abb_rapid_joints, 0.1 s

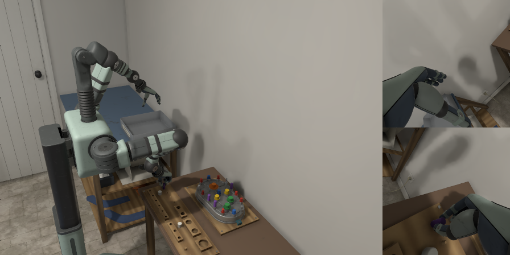R joints 96 5 48 118 45 49 -7, 391 -10 28, -1 0 -100, 94 34 -1, 4, tips 13 26 105, 13 49 107, 5 36 62, -9 34 55. L joints 158 -11 -47 120 -45 -11 -11, 462 334 346, 0 0 -100, -100 0 0, 81, tips 13 10 103, 18 -89 104, 3 -89 105, -11 -90 102. Torso joints 825. Base. Camera -140 -1277 1108, 42 78 -47, 89 -46 3
T_ROB_R: MoveAbsJ [96.2,5.2,47.6,117.5,45.0,48.8,-6.5], vmax, fine, tool0;
T_ROB_R: g_MoveTo 3.8;
T_ROB_R: Set_thumb [12.8,26.2,104.7];
T_ROB_R: Set_index [13.3,48.9,106.7];
T_ROB_R: Set_middle [4.8,36.2,62.2];
T_ROB_R: Set_ring [-8.6,33.5,55.4];
T_ROB_L: MoveAbsJ [157.9,-10.9,-47.2,119.7,-45.0,-10.6,-11.3], vmax, fine, tool0;
T_ROB_L: g_MoveTo 80.6;
T_ROB_L: Set_thumb [12.6,10.3,103.3];
T_ROB_L: Set_index [17.8,-89.0,104.3];
T_ROB_L: Set_middle [3.4,-89.5,105.3];
T_ROB_L: Set_ring [-10.6,-90.1,102.1];
Set_torso [825.1];
Set_base [0.0,0.0,0.0];

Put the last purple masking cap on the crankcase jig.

T_ROB_R: MoveAbsJ [96.1,5.2,47.6,117.6,45.0,48.8,-6.5], vmax, fine, tool0;
T_ROB_R: g_MoveTo 0.0;
T_ROB_R: Set_thumb [12.8,31.2,103.2];
T_ROB_R: Set_index [14.3,41.5,103.7];
T_ROB_R: Set_middle [5.2,36.2,61.3];
T_ROB_R: Set_ring [-8.6,33.7,54.9];
Set_base [-0.1,0.0,0.0];
